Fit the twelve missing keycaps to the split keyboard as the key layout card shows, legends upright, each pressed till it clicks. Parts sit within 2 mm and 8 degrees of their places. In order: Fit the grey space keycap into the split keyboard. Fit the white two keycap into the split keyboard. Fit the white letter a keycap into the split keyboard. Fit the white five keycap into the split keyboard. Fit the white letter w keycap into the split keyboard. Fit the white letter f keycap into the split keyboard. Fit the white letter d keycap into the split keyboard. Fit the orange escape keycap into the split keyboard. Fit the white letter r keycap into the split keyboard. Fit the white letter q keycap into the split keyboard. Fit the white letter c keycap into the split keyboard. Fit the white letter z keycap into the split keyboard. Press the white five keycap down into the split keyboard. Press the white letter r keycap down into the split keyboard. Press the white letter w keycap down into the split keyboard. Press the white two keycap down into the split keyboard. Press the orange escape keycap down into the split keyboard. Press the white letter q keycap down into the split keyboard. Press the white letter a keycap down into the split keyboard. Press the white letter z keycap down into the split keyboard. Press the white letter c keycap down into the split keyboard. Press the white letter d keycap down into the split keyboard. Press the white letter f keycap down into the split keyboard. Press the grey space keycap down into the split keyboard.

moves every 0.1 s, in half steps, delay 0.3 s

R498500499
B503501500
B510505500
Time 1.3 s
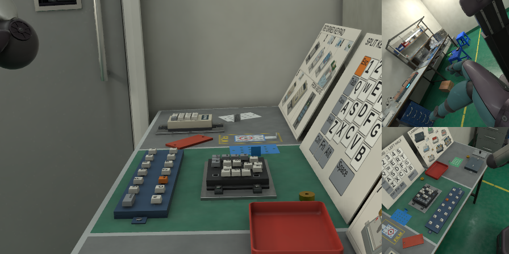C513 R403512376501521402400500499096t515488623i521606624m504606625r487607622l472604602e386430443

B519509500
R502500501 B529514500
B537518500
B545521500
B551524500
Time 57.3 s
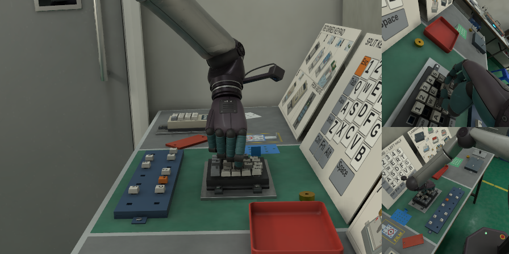C513 R514572470500600499495499400005t518532607i518560608m506545562r489542556l478542551e464467449

hold
Rt500503498i500497499
Rt500501500i500499500
Rt500498500i500502500
Rt500496502i500504500
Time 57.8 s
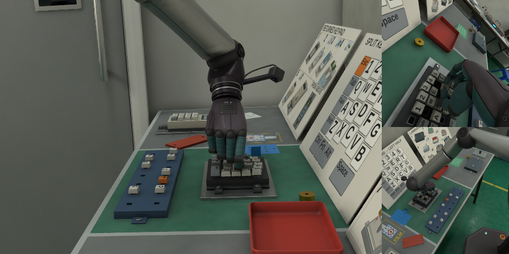C513 R514572470500600499495499400005t518532607i518560607m506545562r489542556l478542551e464467449

Rt500497500
Rm500499505r500500503l500499501
R498496499m500498507r500499504l501498505
R498490499m500500506
R493484496m500500504
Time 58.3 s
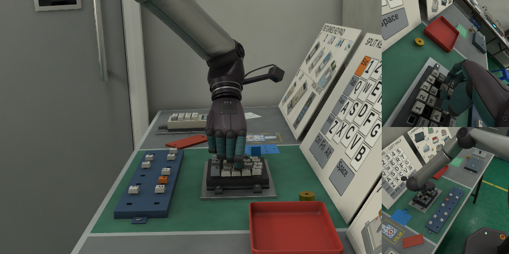C513 R514572471500600499495499400009t518529608i518563608m506545562r489542556l478542551e464467449

R474478489m500500504r500500502l500500503
R446478478
R410484464m500500503r500500502
R383488452r500500502l501500502
R366494445r500500502e469468416
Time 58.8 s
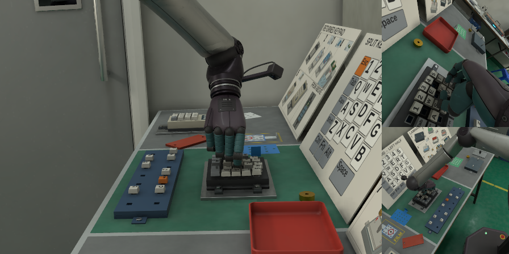C513 R513570470500600499495499400009t518529607i518564608m506543571r490541561l478539556e463466448

R366498445r500500502
R382508454499502502500
R406516464r500499501
R435524477
R458526485502500501500r500499501
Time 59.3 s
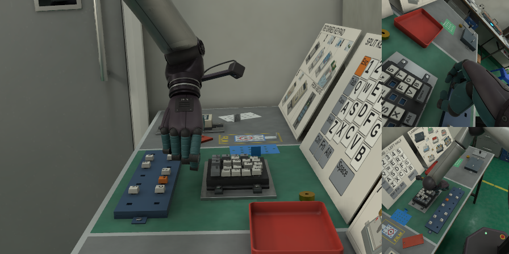C513 R491568461500600499495499400009t518529607i518564608m506543574r490542564l479539559e459458432

R478528491507500499500
R489526494510500498500e488518480
R495522497509500500500e488518480
R498516499e495514493
Re497508496
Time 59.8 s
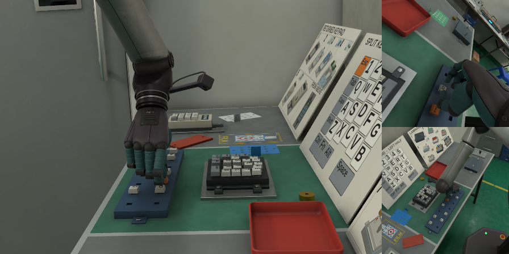C513 R478573456500600500494500400009t518529607i518564608m506543574r490540565l479539559e456459426

hold
hold
hold
Rt500505500i500495500
hold
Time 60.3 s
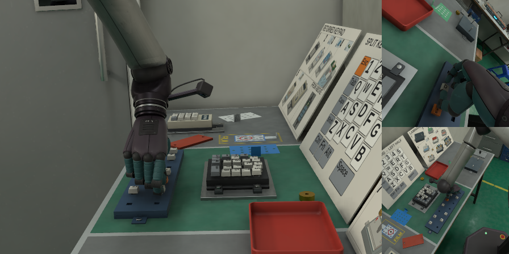C513 R478576456500600504494504400009t518529607i518564608m506543574r490540566l479539559e454461424

Ri500495500
Rt500499500i500499500
Rt500501498i500497498m500500499
Rt500503497i501496497m500500497r500500497l500500497
R497498501m500500497
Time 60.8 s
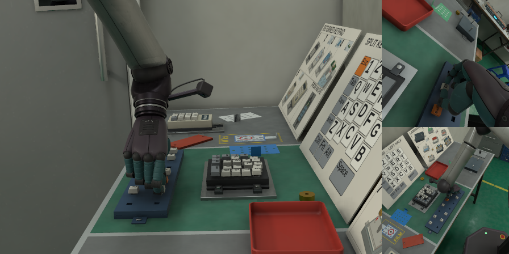C513 R478576456500600504494504400004t518532607i518560608m506543574r490540566l479539559e454461424

R497490501t500504498i501495498m500500497r500500497l501500497
R497480501m500500497r500500497l501501498
R498468499m500500497l501501498
R502460501499498497500m500500497r500501497l500500498
R509454505493488492500m500500497r500501497l500500498
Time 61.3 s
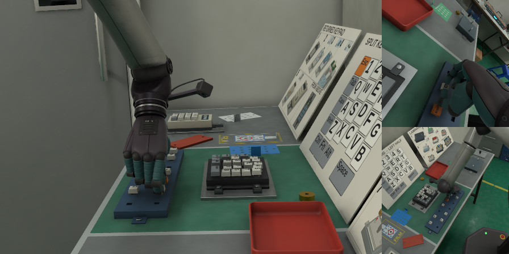C513 R478576456500600504494504400004t518533606i518560608m506543571r490540563l479539556e454461424

R519454512487474482500
R532462521484458471500m500500497r500501498l500501498
R545470526486442463500e520472540
R556482532485432460500e521486542
R559490533481424463500m500501499r500501499l500501499
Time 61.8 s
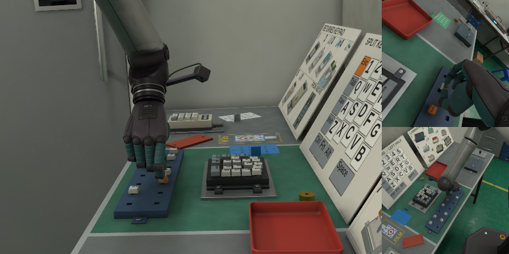C513 R479568456504600501500501400004t518533606i518560608m506543566r490541558l479540553e455455425

R562496537477422470500
R565498539476420481500
R568498538475420491500
R567498535476420503500
R567498535478420516500e505454530
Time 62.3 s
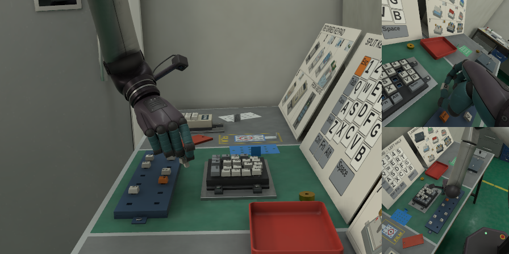C513 R491564462529596496543484411004t518533606i518560608m506544563r490542557l478542551e459451434

R567498535481422528500e499442520
R565498532486424536500e495438518
R559498529489430537500e494440520
R549500523495440536500
R537502520499454529500
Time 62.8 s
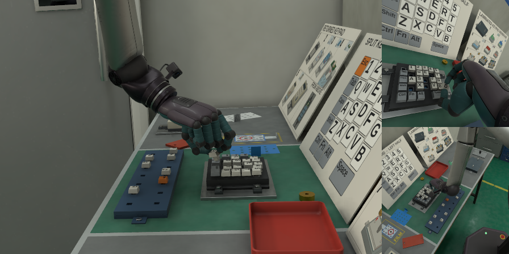C513 R505565470527596498584476451004t518533606i518560608m506544563r490542556l478542551e462443443

R525508513500468521500
R515516510500480513500
R507522504
R502524501
R500522500
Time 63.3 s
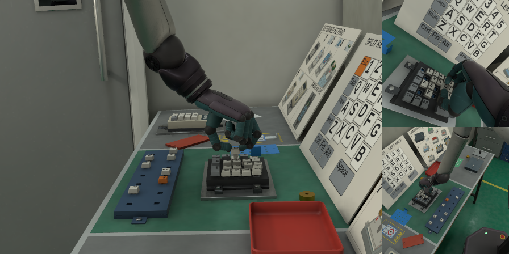C513 R515566475505600500599495490004t518533606i518560608m506544563r490542556l478542551e461435447

R498516499
hold
hold
hold
hold
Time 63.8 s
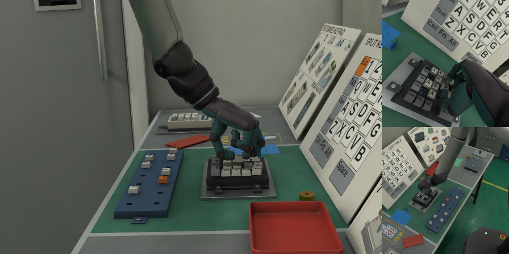C513 R516570475501600500600499494004t518533606i518560608m506544563r490542556l478542551e462438448

R500500500
R500502500
R500504500
R498506499
R498506499
hold
R498502499
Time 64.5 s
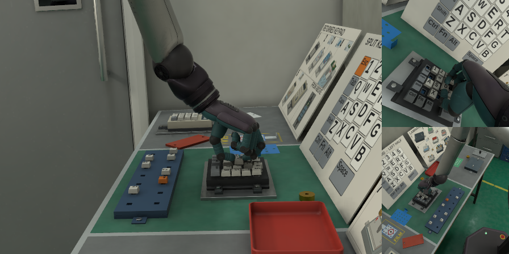C513 R516571475501600500600499494004t518533606i518560608m506544563r490542556l478542551e463439448

hold
hold
hold
Rt500502499i500496498
Rt500501500i500499500
Rt500498500i500502500
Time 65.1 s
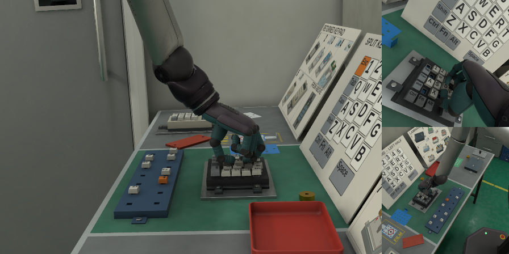C513 R516572475502600500600498494004t518533606i518560608m506544563r490542556l478542551e463440448

Rt500496501i500504500
hold
Rt500499499
R497496501t500500499
R497490501
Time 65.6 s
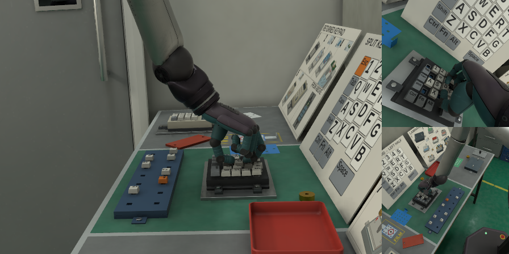C513 R516572475502600500600498494006t518531607i518561608m506544563r490542556l478542551e463440448

R492484498i500501500m500500501
R473478495m500499505r500499504l500500503
R447478488m500500506l501498505e486480466
R410484482m500500506r500497504l500499503
R381488476m500500506r500499505l501498504
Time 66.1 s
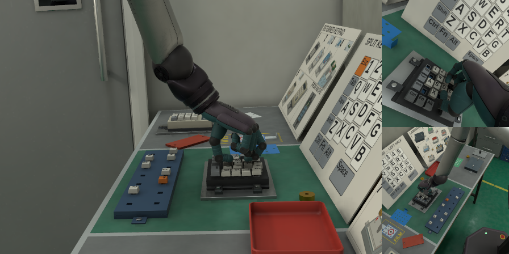C513 R515571475501600500600499494010t518529606i518564608m506544563r490542556l478542551e462439448

R365494472r500500505
R365498474m500500503l501499503e475504435
R382508479r500500502l500500502e480520444
R407516483
R436524489
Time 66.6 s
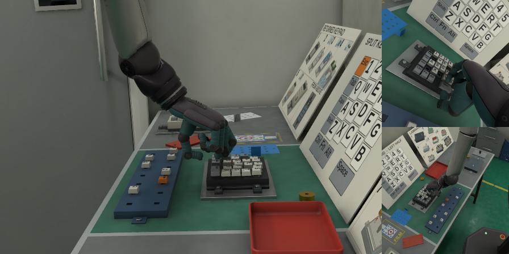C513 R498568471502600499600498494010t518529606i518565608m506543573r490540564l479539557e459435439

R459526492
R477528497
R489526499
R494524499
R498516499
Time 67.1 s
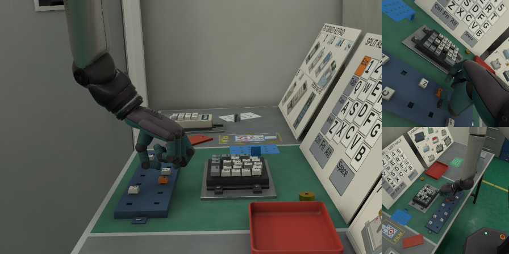C513 R480571468502600500600498494010t518529606i518565608m506544574r490540566l479539559e456441430

R498510499
hold
hold
hold
Rt500505500i500495500
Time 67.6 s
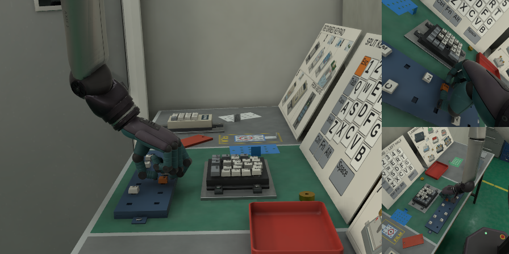C513 R479576468502600500600498494010t518529606i518565608m506544574r490540566l479539559e457445430

hold
Ri500495500
Rt499500500i500499500
Rt500500499i500498499r500500499
Rt501503497i501496497m500500497r500500497l501500497
R498496499t501503498
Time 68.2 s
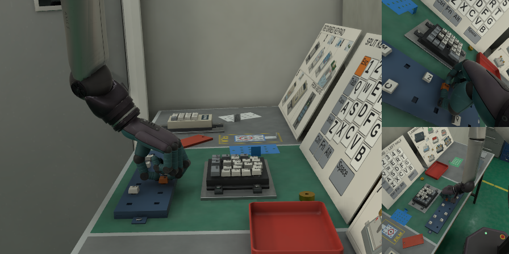C513 R479576468502600500600498494005t518532607i518561608m506544574r490540566l479539559e457445430

R497490501t501504498i501495498m500500497r500500497
R497480501m500500497r500500497l500500498
R499468502t500504498m500500497r500500497l500500498
R505458503m500500497r500500497l500501498
R522454509
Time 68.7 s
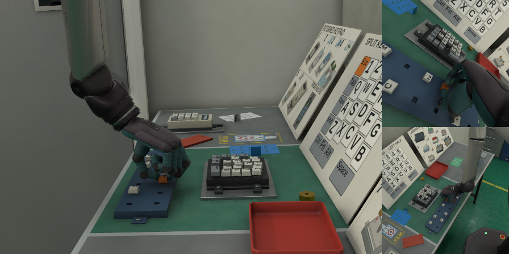C513 R479576468501600500600498494004t518532606i518560607m506544571r490540563l479539557e457445430

R545456521m500500497r500501497l500501498e501450523
R578462536
R605470550m500500497l500501498
R629480561m500501498r499501499l500501498
R639488566
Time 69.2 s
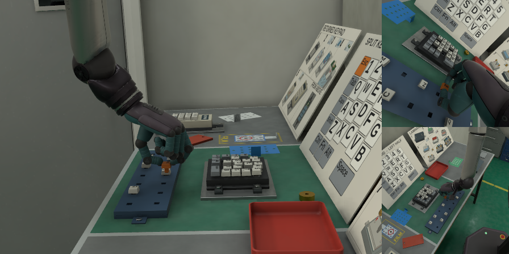C513 R482568469502600500600498494004t518532606i518560608m506544567r490540559l479540554e456437432

R639492566e527502595
R626496561m500501499r500501499
R604500552
R581504540
R556510527
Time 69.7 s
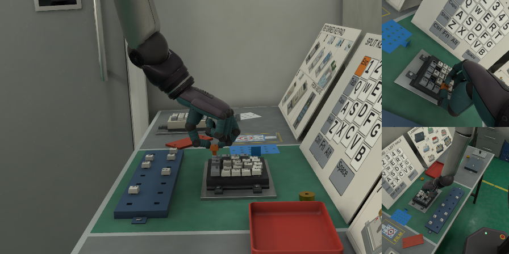C513 R504565479501600500600499494005t518532606i518560608m506545563r490542557l478542551e461433449

R535516516
R516522508
R505524503
R502522501
R498516499
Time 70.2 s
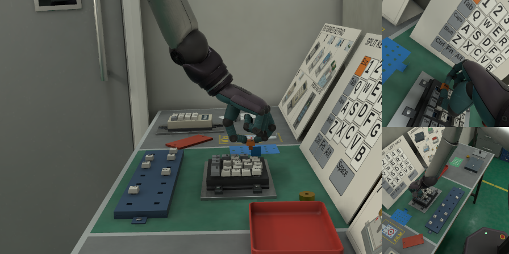C513 R524566489501600500600499494005t518532606i518560608m506545563r490542556l478542551e464436462

R498510499
hold
hold
hold
hold
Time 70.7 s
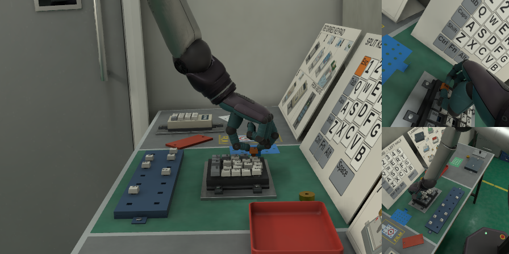C513 R524570489501600500600499494005t518532606i518560608m506545563r490542556l478542551e465440462

hold
R498502499
R498504499
R498508499
R498508499
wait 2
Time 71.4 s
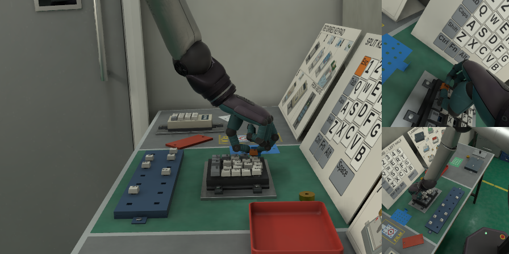C513 R524571489501600500600498494005t518532606i518560608m506545563r490542556l478542551e465441462

hold
Rt499502499i500496499
Rt500501500i500499500
Rt500498500i500502500
Rt500496501i500504500
Rt500496500
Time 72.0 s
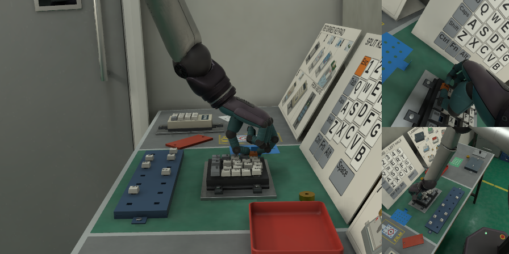C513 R524572489501600500600499494005t518533606i518560608m506545563r490542556l478542551e465442462

Ri500502500
R496496498
R498490499
R492482503
R477478513t500501500m500499505r500498503l500499501
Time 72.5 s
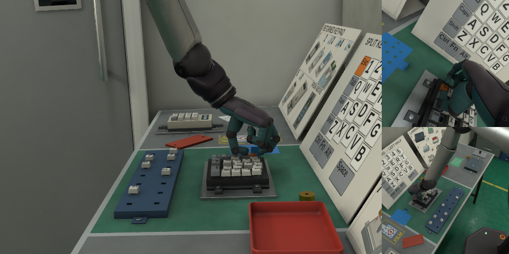C513 R524572489501600500600499494011t518529606i518564608m506545563r490542556l478542551e465442462

R454478528m500499506r500498506l501498505
R424484546m500500506r500500505l500499504e496480503
R399488564m500500506r500500503l500499503
R377494575t499500500m500499505r500500502l500500502
R369496582m500499504r500500502
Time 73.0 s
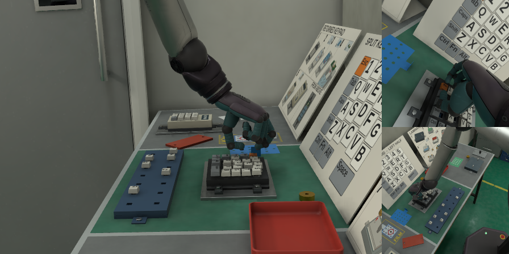C513 R522569491502600500600498494010t518529606i518564608m506544567r490540559l478540553e465439462

R367498581r500500502l501500502
R378502574r500500502e504514545
R398508562r500500502l500500502
R421516547r500500502
R445524532
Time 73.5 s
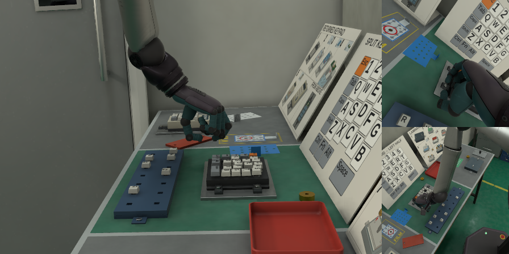C513 R498568506502600500600498494009t517530606i518564608m506543574r490541563l478540557e464437468

R465526520
R479528509l501499501
R492526503
R496522500
R498516499
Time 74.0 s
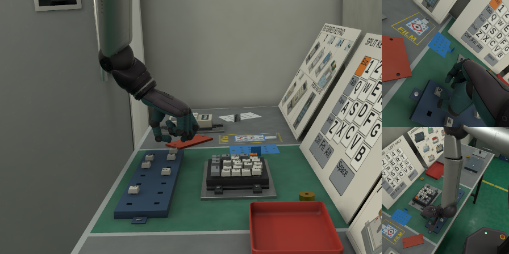C513 R483572515502600500600498494009t517530606i518564608m506543574r490541566l478540559e465442475

hold
R499504497
hold
hold
hold
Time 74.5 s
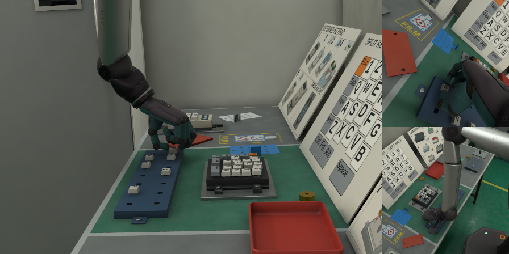C513 R482576516502600500600498494009t517530606i518564608m506543574r490541566l479539560e466447476

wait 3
R499498497
hold
hold
Rt500505500i500495499
hold
Ri500495500
Rt500498500i500499500
Rt501501499i501498499m500500499r500500499l500500499
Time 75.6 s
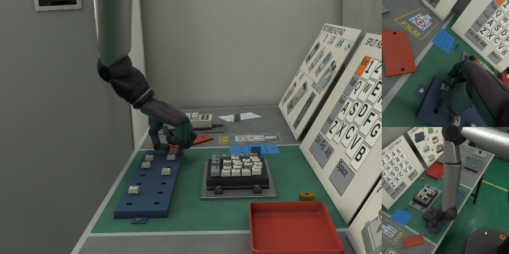C513 R482576516502600500600498494005t517532606i518561608m506543574r490541566l479539560e466447476

Rt501503498i501496498m500500497r500500497l500500497
R498498499l501500497
R498490499t500505498i500495498m500500497r500500497
R498480499m500500497r500500497l501501497
R498468499m500500497
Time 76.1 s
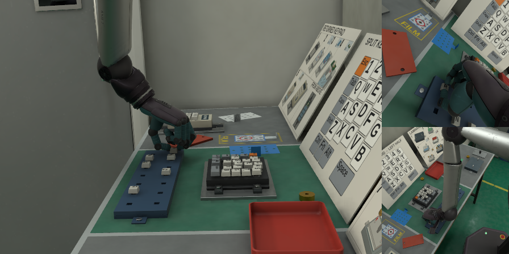C513 R482576516502600500600498494005t518532606i519560608m507544573r490541565l479539559e466447476

R502458492m500500497r500500497l500500498
R513454480m500500497r500500497l500500498e494456472
R529454461
R551460437m500500497r500501497l500501498
R570470415
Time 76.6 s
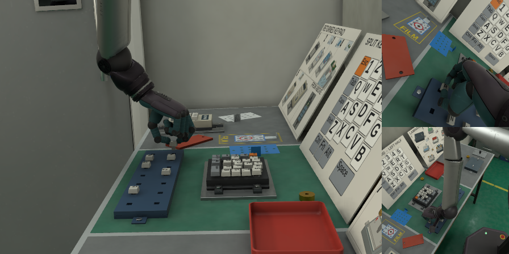C513 R482571515502600500600498494004t518532607i518560608m507544567r490540560l479539554e465443476

R582482396
R589490386m500501498r499501499l500501499e489480417
R594494380e488488419
R594498380
R589498386r500501499l500501500
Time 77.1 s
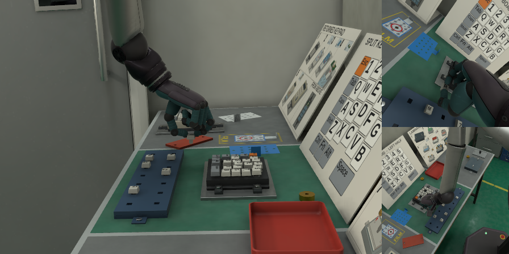C513 R494565501502600500600498494004t518532607i518560608m507544564r490541557l479540552e464434465

R582498396
R568500414
R553506433
R535514455
R519520472
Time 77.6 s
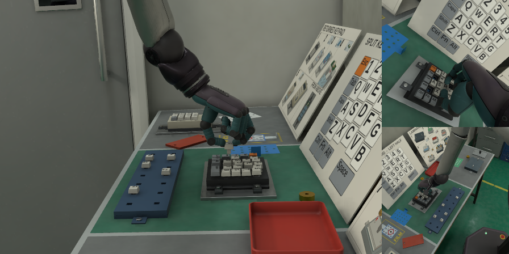C513 R511564480501600500600499494005t518532607i518560608m507545562r490542556l478542551e461432451

R509522487
R504522493
R499522497
R498516499
hold
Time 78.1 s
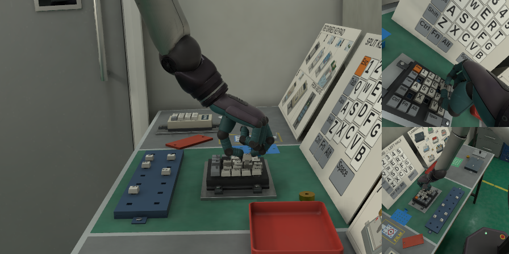C513 R519568470501600500600499494005t518532607i518560608m507545562r490543556l478542551e461436447

R497504501
hold
hold
hold
hold
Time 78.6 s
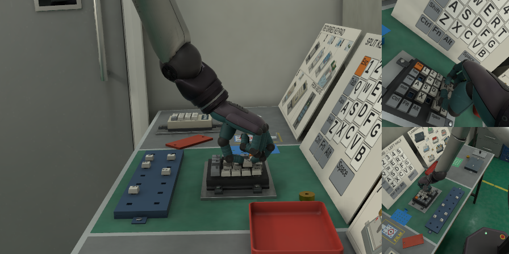C513 R519571470501600500600498494005t518532607i518560608m507545562r490543556l478542551e462439446

hold
hold
R497498501
hold
hold
hold
R497500501
R497502501
R497506501
R498508499
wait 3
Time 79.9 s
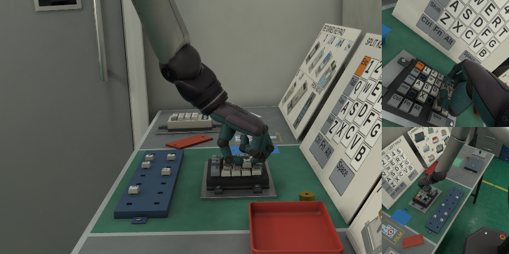C513 R519571470501600500600498494005t518532607i518560608m507545562r490543556l478542551e462440447

hold
Ri501495498
Rt500502499i501498499
Rt500499500i500501500
Rt500497500i499503500
Rt500496501i499504500
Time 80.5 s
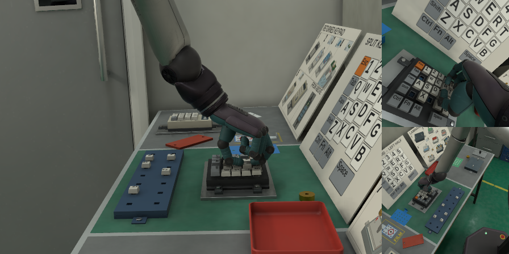C513 R519572470502600500600498494005t518532607i518560608m507545562r490543556l478542551e462440447

hold
Rt500498501
R497494501t500498500
R497488501t500498500
R484482496t500498500
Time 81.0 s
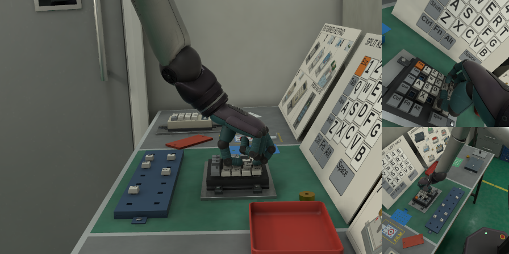C513 R519572470501600500600498494009t518530606i518563608m507545562r490543556l478542551e462440446

R460478490t500501500m500499505r500500503l501498503e487482468
R424482481m500499506r500499504l500499503
R389486471m500500506r500498507l501498505
R359492462m500500506r500499504l500499503
R339494458m500500506r500500503e456496407
